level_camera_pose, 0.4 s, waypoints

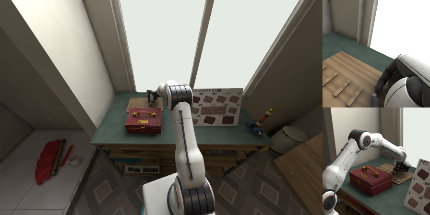R -124 694 827, -38 92 -6, -20 -1 98, 5, tips 24 47 155, 25 86 157, 9 62 105, -14 57 94, -30 56 85. Base. Camera 709, 0 68 74, 100 0 0
R469673457462592494480499598005t500500500i500500500m500500500r500500500l500500500 B500500500

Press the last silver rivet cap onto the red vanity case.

R469673457462592494480498598000t500505500i501495500
